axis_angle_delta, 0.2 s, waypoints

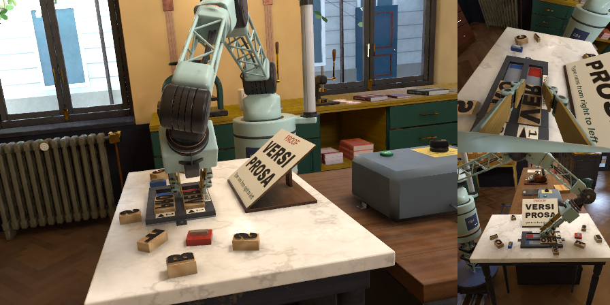R 827 -36 49, -66 -31 -69, -45 89 2, 50. Base. Camera 1707 353 356, -93 -29 -23, -28 96 -8

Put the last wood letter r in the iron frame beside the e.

position: 0.0 0.1 -0.2; rotation: -0.82 -0.53 -0.22 1.4; gripper: 6.1
base: 0.0 0.0 0.0
